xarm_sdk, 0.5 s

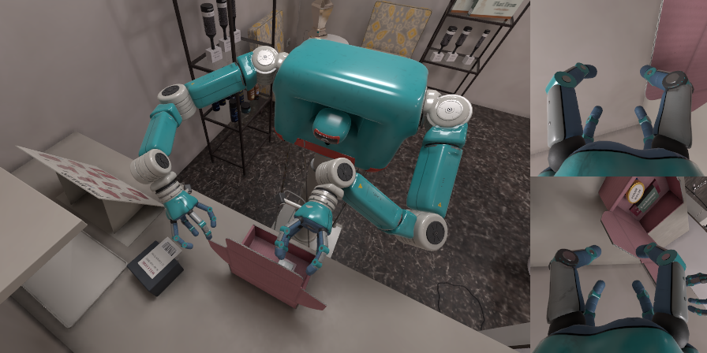R 576 -183 1091, 18 65 -74, 7 74 67, 66, tips 0 -40 123, 39 0 123, 0 40 123, -39 0 123. L 563 71 1198, 96 -1 -29, -21 -70 -68, 79, tips 0 46 123, 46 0 123, 0 -46 123, -46 0 123. Base. Camera 747 93 1696, -55 -28 -79, -47 88 1
right.set_servo_cartesian([576.4, -183.4, 1091.3, 137.7, 4.9, 169.9])
right.set_gripper_position(444)
right.move_thumb(0.0, -39.6, 123.3)
right.move_index(39.3, 0.0, 123.1)
right.move_middle(0.0, 39.7, 123.0)
right.move_ring(-39.5, 0.0, 123.1)
left.set_servo_cartesian([562.6, 71.0, 1197.6, -112.9, -42.5, -74.7])
left.set_gripper_position(530)
left.move_thumb(0.0, 46.0, 123.0)
left.move_index(46.0, 0.0, 122.7)
left.move_middle(0.0, -46.0, 122.9)
left.move_ring(-46.2, 0.0, 122.9)
base.move(0.0, 0.0, 0.0)

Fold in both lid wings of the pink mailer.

right.set_servo_cartesian([585.5, -178.4, 1085.7, 137.7, 5.4, 170.2])
right.set_gripper_position(446)
right.move_thumb(0.0, -39.3, 123.2)
right.move_index(39.5, 0.0, 123.1)
right.move_middle(0.0, 39.8, 123.0)
right.move_ring(-39.4, 0.0, 123.1)
left.set_servo_cartesian([586.9, 38.5, 1197.6, -103.9, -44.6, -80.4])
left.set_gripper_position(533)
left.move_thumb(0.0, 46.2, 123.1)
left.move_index(46.4, 0.0, 122.7)
left.move_middle(0.0, -47.0, 123.1)
left.move_ring(-46.9, 0.0, 122.9)
